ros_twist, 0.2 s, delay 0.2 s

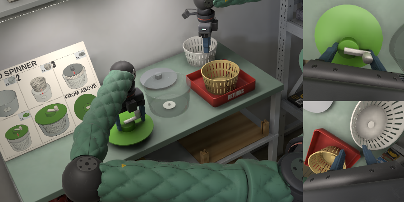R 713 -280 975, 0 1 -100, 45 -89 -1, 50. L 721 195 907, 0 0 -100, -39 -92 0, 84. Camera -256 1076 1963, 56 -57 -60, -77 -63 -11

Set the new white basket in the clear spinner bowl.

right_twist: {linear: {x: 0.120, y: -0.082, z: -0.006}, angular: {x: 0.00, y: 0.00, z: 0.00}}
right_gripper: {position: 0.050}
left_twist: {linear: {x: 0.000, y: 0.000, z: 0.000}, angular: {x: 0.00, y: 0.00, z: 0.00}}
left_gripper: {position: 0.074}
